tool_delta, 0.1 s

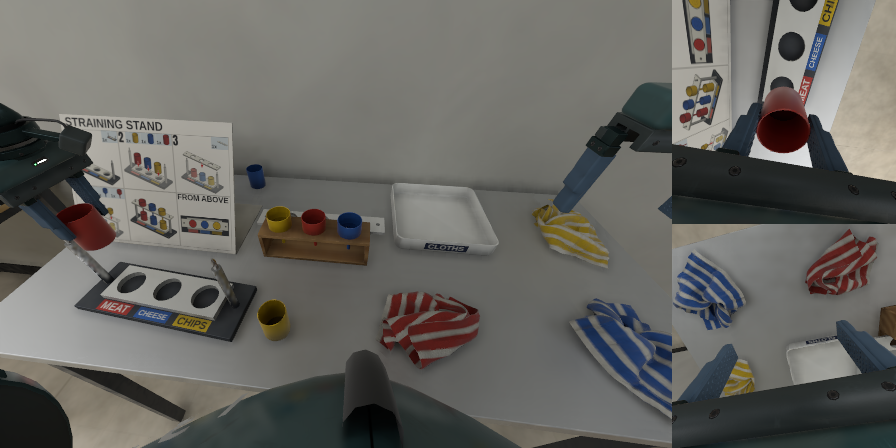R 333 183 232, 0 100 0, -100 0 10, 110. L -407 271 300, 0 100 1, -20 1 -98, 49. Base. Head 6 43. Camera 478, 0 68 73, 100 0 0

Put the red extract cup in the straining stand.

L483502530500500499497 B500500500
